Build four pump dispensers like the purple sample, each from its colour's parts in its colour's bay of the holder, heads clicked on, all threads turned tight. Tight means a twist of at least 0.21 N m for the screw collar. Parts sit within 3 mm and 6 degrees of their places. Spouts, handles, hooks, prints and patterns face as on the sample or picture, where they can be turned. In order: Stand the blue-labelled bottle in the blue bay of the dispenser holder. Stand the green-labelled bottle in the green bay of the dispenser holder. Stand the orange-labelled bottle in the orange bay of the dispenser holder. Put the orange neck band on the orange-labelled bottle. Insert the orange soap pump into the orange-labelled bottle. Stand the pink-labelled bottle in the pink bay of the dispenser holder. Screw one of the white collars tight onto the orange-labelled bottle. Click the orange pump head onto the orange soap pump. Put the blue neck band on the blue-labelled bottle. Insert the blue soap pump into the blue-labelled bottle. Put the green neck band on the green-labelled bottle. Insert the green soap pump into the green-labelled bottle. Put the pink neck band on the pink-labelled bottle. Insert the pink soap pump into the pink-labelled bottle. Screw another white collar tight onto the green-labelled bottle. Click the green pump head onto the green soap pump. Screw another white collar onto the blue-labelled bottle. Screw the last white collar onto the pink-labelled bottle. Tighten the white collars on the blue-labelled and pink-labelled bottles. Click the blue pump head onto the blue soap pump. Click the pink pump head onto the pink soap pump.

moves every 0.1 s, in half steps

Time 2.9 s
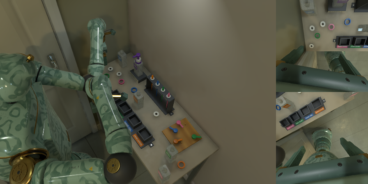C555 R463719372499600499536499407110e485665303 L445746485500600500537500407110e440723420

hold
R498492499 L498492499
R498478499e492470497 L498478499e498476499
R498462499e486448495 L498462499e494458498
R496454499e485440497 L498452499e491450499
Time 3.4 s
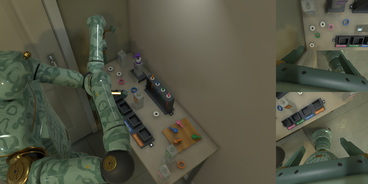C555 R463713372499600499536499407110e483659303 L445740485500600500537500407110e440718419

R496460499e490450498 L497460501e491458499
R502472501e492464497 L500474500e491470499
Re496482499 Le496486499
hold
hold
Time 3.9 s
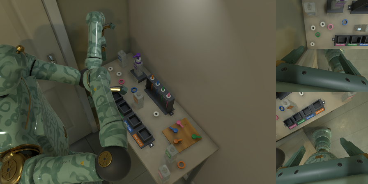C555 R463709372499600499536499407110e481651302 L445736485499600500537500407110e439711419

hold
R498498499
hold
B502498503
B506494507
B510490512
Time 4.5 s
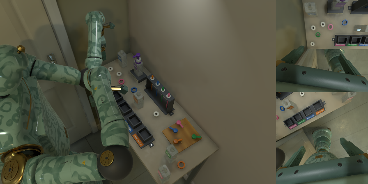C555 R464709373500600499537499407110e483651303 L445736485500600500538500407110e439711419

B514487517
B517484522
B520481525
B522479528
B524477530
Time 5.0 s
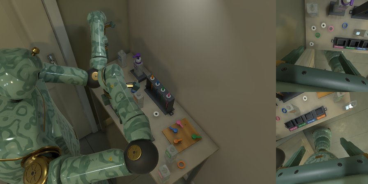C555 R475709375500600499545499410110e500651307 L447736485500600500545500411110e446711419

B526475533
B528474534
B528475534
B527475533
B526475532
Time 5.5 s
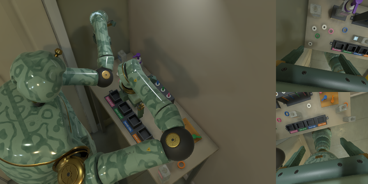C555 R492709381500600499556499417110e524651316 L449736486499600500557500418110e457711420

B524477530
B523479528
B520482525
B516485520
B513487516
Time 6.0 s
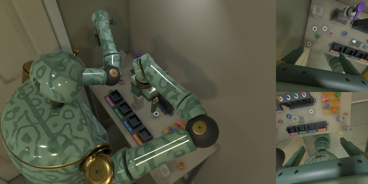C555 R503709386500600499563499423110e542651325 L451736487499600500564500423110e465711422

B509491512
L498498499 B505495507
hold
hold
hold
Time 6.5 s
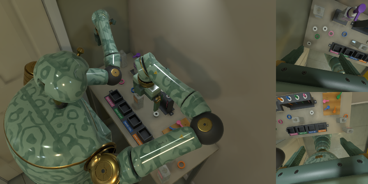C555 R505709387500600499565499424110e546651327 L451736487500600500565500424110e467711423

hold
hold
hold
hold
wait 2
L497498501501502503500
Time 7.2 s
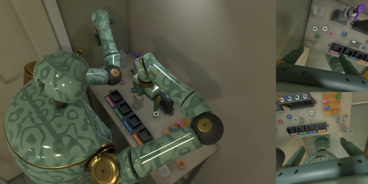C555 R505709387500600499565499424110e546651327 L451736487499600500565500424110e467711423

L496494502502502504500
L493492503504504508500
L491488503505506511500
L489486505504508515500
L488482506506508519500
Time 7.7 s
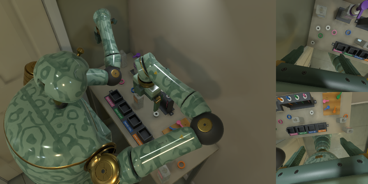C555 R505709387500600499565499424110e546651327 L450734488493600503562507422110e466712423

L487478508510510521500
L484474509510512524500
L484468509511514527500e493514500
L485464507510514531500e492516502
L487458508512514532500
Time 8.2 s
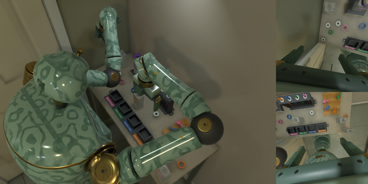C555 R505709387500600499565499424110e546651327 L446726490469594514548528417110e465715423

L488454506514516536500
L492446504515518542500
L496442502515518545500e490520498
L501434498516518547500e488522499
L508430496518516551500e488524496
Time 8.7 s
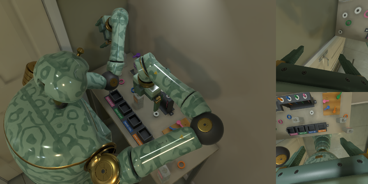C555 R505709387500600499565499424110e546651327 L445711491440573533518552417110e463720422

L515424489521516554500e487524494
L526420479522518556500e487526491
L536418469522518559500e487526491
L546418459523516562500e484528491
L556420447526514564500e482528490
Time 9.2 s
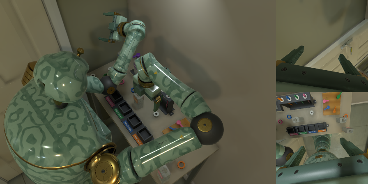C555 R505709387500600499565499424110e546651327 L453690485420526554473566429110e459726419

L567424435530514565500e482530487
L580428424535516566500e478532490
L595432430543524564500e473532501
L607444462547538555500e465530522
L604458501551554538500e459524542
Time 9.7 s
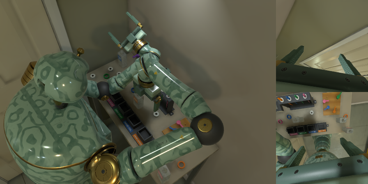C555 R505709387500600499565499424110e546651327 L474674469432467566430557457110e453734419

L595468524551568521500e453520557
L582474525547574506500e451514563
L575482515542580500500e447510566
L571490506537584496500e444504566
L572502501528588498500e440500565
